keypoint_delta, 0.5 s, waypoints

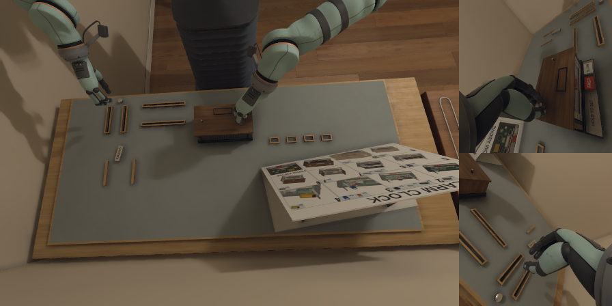R -381 544 327, 0 100 1, 14 1 -99, 16, tips 13 25 105, 18 54 105, 3 54 105. L 16 574 268, 0 100 0, 67 0 74, 7, tips 13 -28 104, 20 -47 105, 5 -49 105. Base. Camera 682, -5 96 26, 100 5 0

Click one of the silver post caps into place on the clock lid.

R500500500500500504501500495t499500500i500500500m500499500 L500505500496500495505500505t500491497i499505498m500504498 B500500500
